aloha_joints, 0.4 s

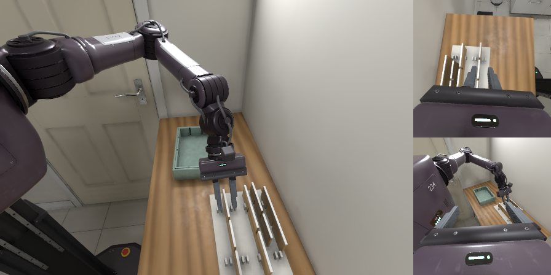R joints 50 68 -13 135 -55 46 -91, 318 -63 516, -10 92 -38, 99 11 0, 110. L joints 85 82 -99 114 -46 8 -119, 480 262 194, 33 -46 -82, -87 -49 -6, 26. Torso joints 838. Base. Camera 547 5 635, -32 69 -64, 92 40 -2
[1.489, 1.423, -1.719, 1.985, -0.810, 0.138, -2.080, 0.23, 0.880, 1.183, -0.226, 2.363, -0.965, 0.804, -1.580, 1.00, 0.838, 0.000, 0.000, 0.000]

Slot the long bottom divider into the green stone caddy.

[1.422, 1.155, -1.830, 1.751, -0.722, 0.116, -2.050, 0.23, 0.874, 1.186, -0.219, 2.368, -0.960, 0.805, -1.576, 1.00, 0.839, 0.000, 0.000, 0.000]
